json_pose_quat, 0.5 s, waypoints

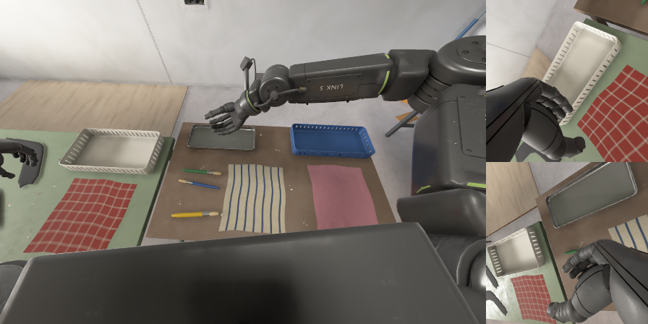R 459 60 348, -16 97 -18, 41 -10 -91, 43, tips 12 12 104, 18 68 106, 3 68 105, -10 69 102, -23 70 91. L 373 586 296, -25 31 -92, -92 20 32, 35, tips 12 -16 104, 18 -64 105, 3 -64 105, -10 -65 102, -23 -67 91. Base. Head -5 60. Camera 120 -4 691, 49 -4 -87, -8 -100 0
{"right": {"position": [0.459, 0.060, 0.348], "rotation": [0.637, -0.738, -0.210, -0.075], "gripper": 0.043, "thumb": [0.012, 0.012, 0.104], "index": [0.018, 0.068, 0.106], "middle": [0.003, 0.068, 0.105], "ring": [-0.010, 0.069, 0.102], "little": [-0.023, 0.070, 0.091]}, "left": {"position": [0.373, 0.586, 0.296], "rotation": [0.008, 0.597, -0.776, -0.203], "gripper": 0.035, "thumb": [0.012, -0.016, 0.104], "index": [0.018, -0.064, 0.105], "middle": [0.003, -0.064, 0.105], "ring": [-0.010, -0.065, 0.102], "little": [-0.023, -0.067, 0.091]}, "base": [0.000, 0.000, 0.000], "head": [-0.083, 1.050]}

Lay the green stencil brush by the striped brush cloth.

{"right": {"position": [0.453, 0.031, 0.312], "rotation": [0.795, -0.564, 0.224, -0.007], "gripper": 0.044, "thumb": [0.012, 0.011, 0.104], "ring": [-0.010, 0.068, 0.102]}, "left": {"position": [0.440, 0.513, 0.232], "rotation": [-0.022, 0.548, -0.803, -0.232], "gripper": 0.037, "thumb": [0.012, -0.014, 0.104], "middle": [0.003, -0.063, 0.105]}}
